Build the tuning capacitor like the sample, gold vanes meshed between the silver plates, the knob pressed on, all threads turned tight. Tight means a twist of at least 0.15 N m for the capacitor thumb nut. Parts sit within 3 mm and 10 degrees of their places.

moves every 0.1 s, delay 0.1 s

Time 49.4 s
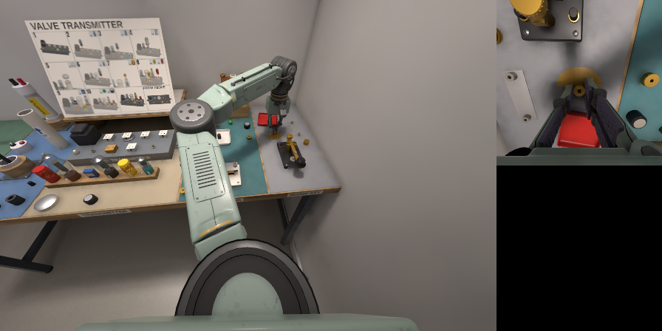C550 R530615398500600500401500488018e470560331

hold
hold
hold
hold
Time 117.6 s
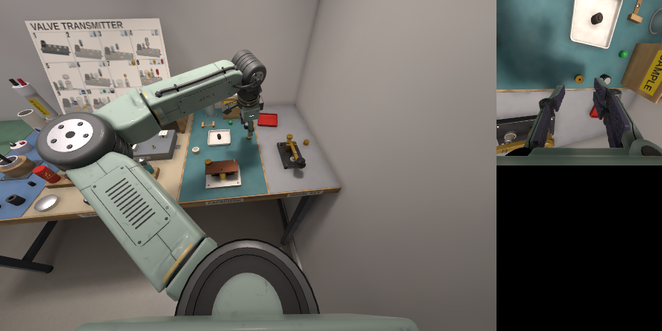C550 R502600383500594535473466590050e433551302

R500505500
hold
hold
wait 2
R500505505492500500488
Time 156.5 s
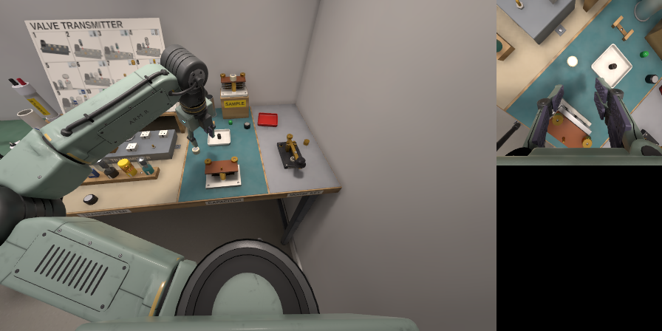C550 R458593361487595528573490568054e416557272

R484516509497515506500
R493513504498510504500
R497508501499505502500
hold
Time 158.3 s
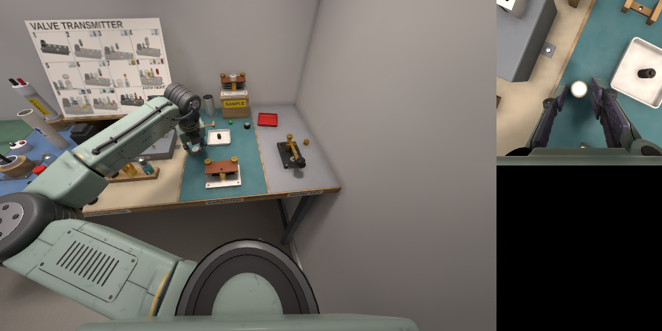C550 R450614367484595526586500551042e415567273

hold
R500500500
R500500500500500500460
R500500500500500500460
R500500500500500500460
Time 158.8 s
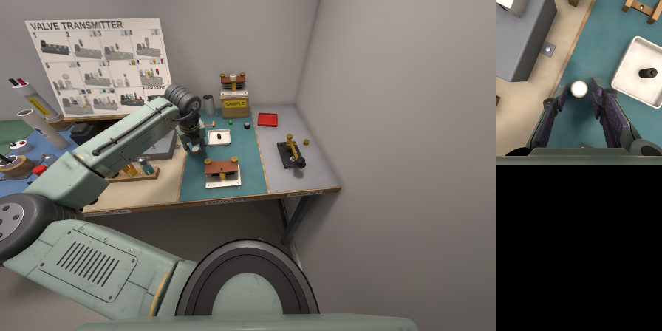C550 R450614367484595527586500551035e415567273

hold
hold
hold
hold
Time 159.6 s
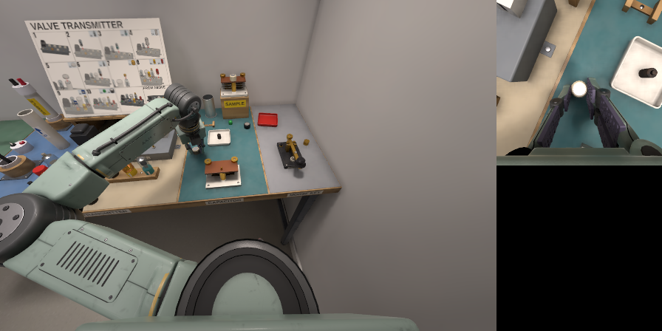C550 R450614367484595527586500551026e415567273

R500481500
R501470498501501500500
R504464495501502500500
R512461487501503500500e501480492
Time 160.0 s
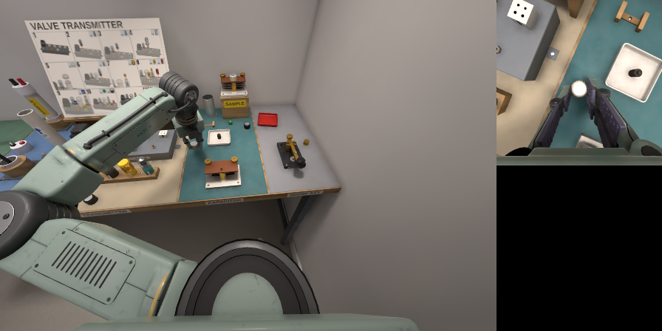C550 R450603367485595528587499549026e415563273

R521462477502503499500e501481489
R528472468502503498500e499488485
R533483462500503498500e498493485
R537492460498503498500e499492488
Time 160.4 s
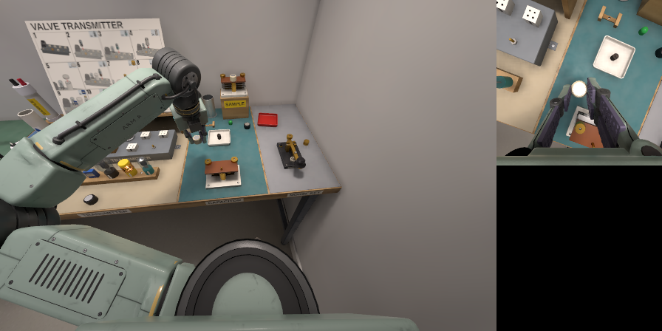C550 R462590354488594531589497545026e415557267

R537498460497503499500
R536502460498503501500
R532505463498502502500
R524508473498501501500e502493500
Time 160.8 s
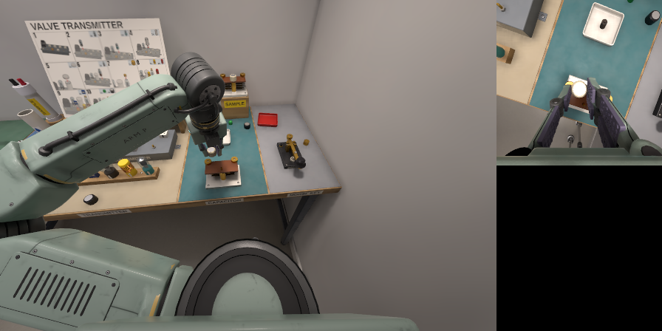C550 R476590337488595530591499542026e415554264

R515511484498501500500
R507510493499501500500
R502507498
R500504500
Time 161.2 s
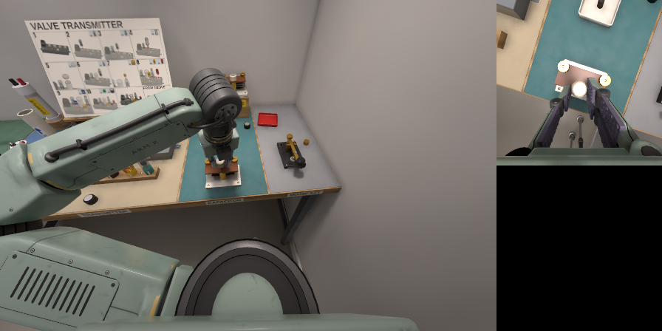C550 R480594333487595529591500541026e415553265

hold
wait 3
R500501500
R501503500
R501504500
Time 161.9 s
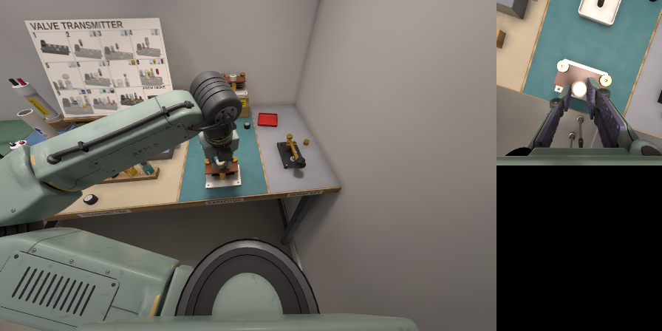C550 R480595333487595529591500541026e415554265

R500505500
R500505500
R500504500
R500504500
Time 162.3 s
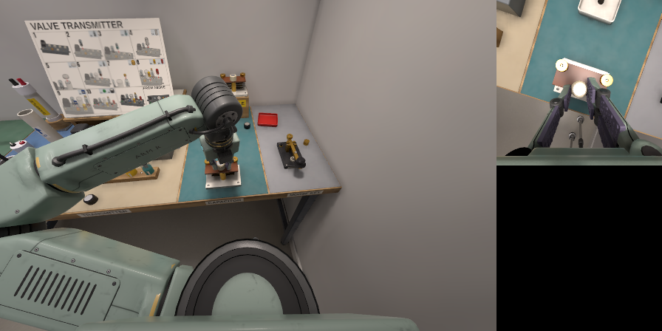C550 R480597333487595529591500541026e415555265

R500504500
R500504500
R500504500
R500504500
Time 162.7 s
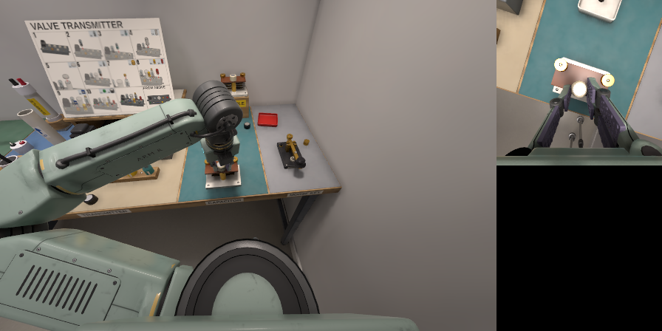C550 R480598333487595529591500541026e415556265

hold
hold
R500503500
R500505500
R500507500
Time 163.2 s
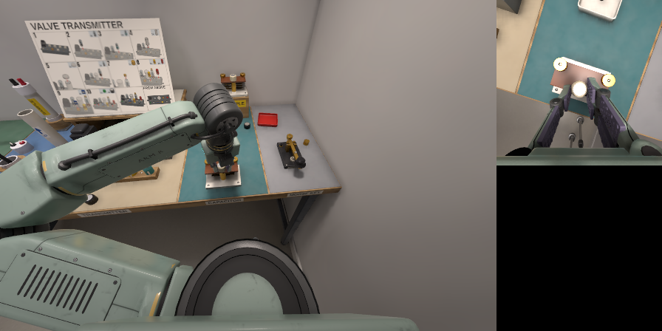C550 R480599333487595529591500541026e415556265

R500509500
R500511500
R500512500498500499500
R500512500
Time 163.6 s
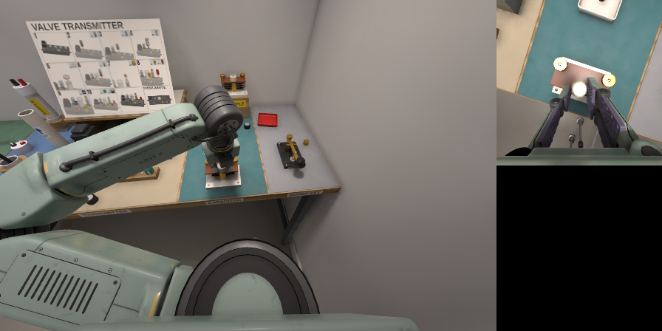C550 R480600334487595530591500541026e415556265

R500513500
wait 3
R500509500
R500505500e501498500
R500502500
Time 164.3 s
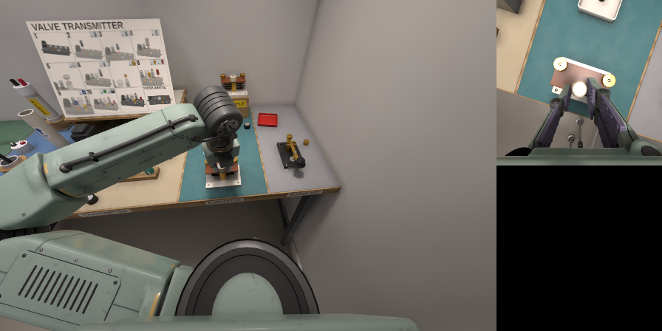C550 R480599333487595530591499541026e415556265

R500499500
R500498500
hold
hold
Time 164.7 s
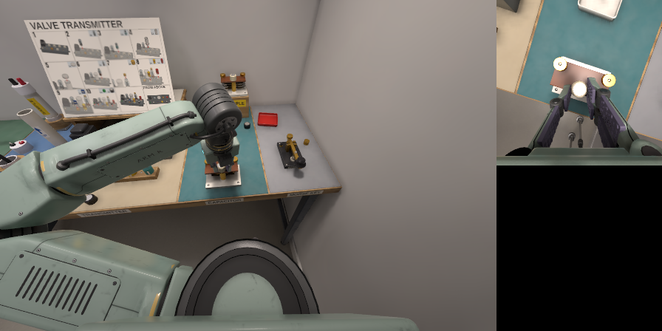C550 R480599333488595528591499541026e415556264

hold
hold
R500499500500500500511
R500500500
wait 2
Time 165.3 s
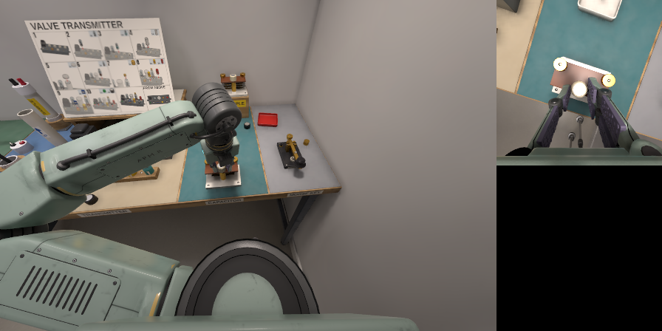C550 R480599333488595528591499541036e415556265

hold
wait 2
R500491500
R500481500500500500512
R500472500500500499500
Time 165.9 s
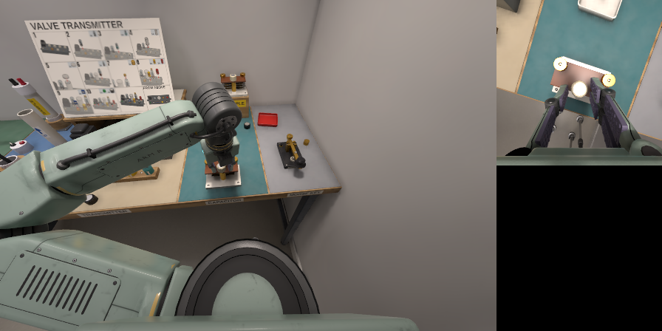C550 R480597333488595528591499541037e415554265

R500468500501500498528e503488497
R500471500501501497500e503490496
R500476500501501497522
R500485500501500498500
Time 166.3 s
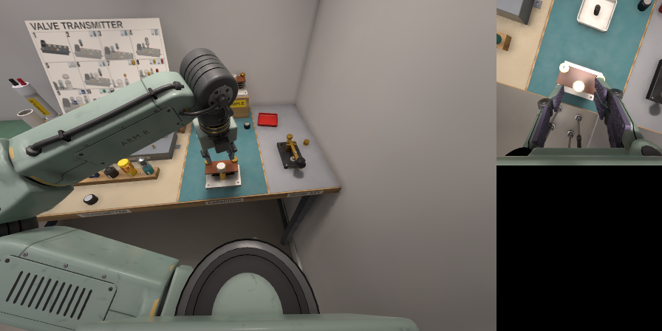C550 R480584333491595529592496540061e416551263

R500492500
R500497500500500499500
hold
R500500500500500500500
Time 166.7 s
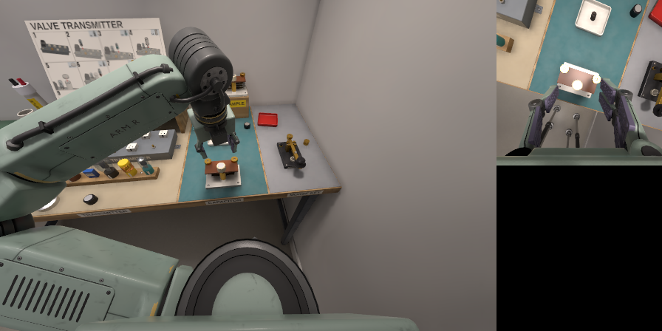C550 R480581333493595530591494540070e416551263

hold
hold
hold
hold
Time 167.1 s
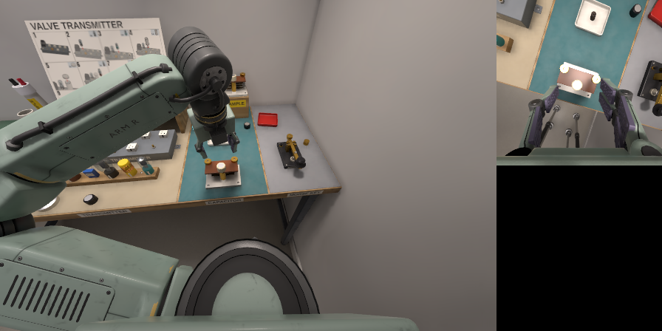C550 R480581333493595530591494540070e416551263

hold
hold
hold
hold
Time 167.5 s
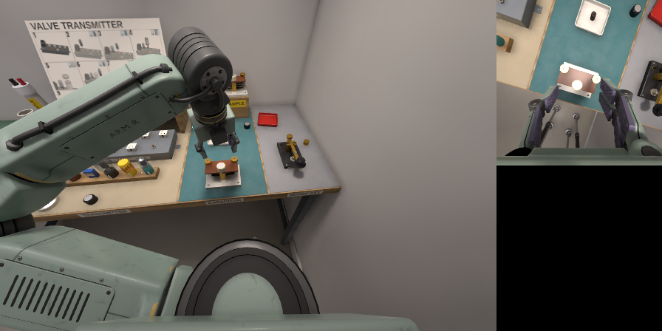C550 R480581333493595530591494540070e416551263

hold
hold
